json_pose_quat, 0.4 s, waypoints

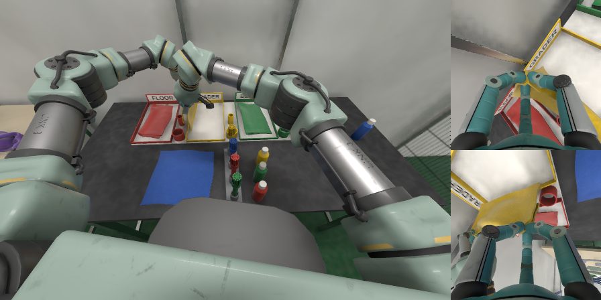R 589 245 1009, 36 36 -86, -67 74 4, 1, tips 0 -11 145, 6 4 142, -4 6 141. L 794 286 1009, 67 -6 -74, -26 -95 -16, 4, tips 0 12 144, 8 -4 143, -8 -6 142. Base. Head 8 52. Camera 102 13 1384, 61 8 -79, 14 -99 0
{"right": {"position": [0.589, 0.245, 1.009], "rotation": [0.240, -0.340, 0.902, 0.112], "gripper": 0.001, "thumb": [0.000, -0.011, 0.145], "index": [0.006, 0.004, 0.142], "middle": [-0.004, 0.006, 0.141]}, "left": {"position": [0.794, 0.286, 1.009], "rotation": [0.029, -0.920, 0.153, -0.359], "gripper": 0.004, "thumb": [0.000, 0.012, 0.144], "index": [0.008, -0.004, 0.143], "middle": [-0.008, -0.006, 0.142]}, "base": [0.000, 0.000, 0.000], "head": [0.141, 0.908]}

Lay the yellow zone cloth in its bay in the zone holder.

{"right": {"position": [0.590, 0.245, 0.954], "rotation": [0.250, -0.343, 0.898, 0.114], "gripper": 0.003, "thumb": [0.000, 0.006, 0.135], "index": [-0.011, -0.006, 0.129], "middle": [0.009, -0.005, 0.131]}, "left": {"position": [0.794, 0.287, 0.955], "rotation": [0.034, -0.921, 0.151, -0.357], "gripper": 0.003, "thumb": [0.000, -0.005, 0.135], "index": [-0.011, 0.007, 0.129], "middle": [0.009, 0.005, 0.130]}}
